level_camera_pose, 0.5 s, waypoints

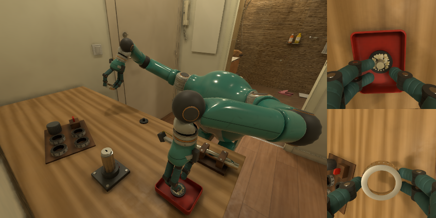R -295 277 813, -44 88 -19, 50 41 76, 52, tips 0 -36 145, 12 33 146, -12 33 146. L 56 378 287, -1 100 -1, 69 1 72, 21, tips 0 20 146, 12 -18 147, -12 -18 147. Base. Camera 430, 1 46 89, 100 -2 0
R426569453456588481550541576052t500500500i500500500m500500500 L514595322499600499569501572021t500500500i500500500m500500500 B500500500

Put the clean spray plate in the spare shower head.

R426569453456588481550541576037t500519496i500485497m500484497 L510583331477596484566527570022m500499499
